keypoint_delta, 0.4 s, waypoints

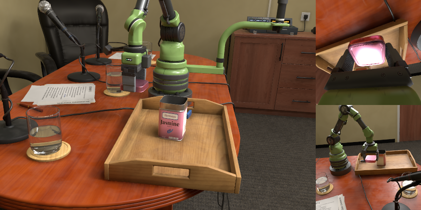R -65 281 967, 0 100 2, 29 -2 96, 81. Camera 1171, 1 34 94, 100 -3 0

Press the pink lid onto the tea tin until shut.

R604471419497499509491499491
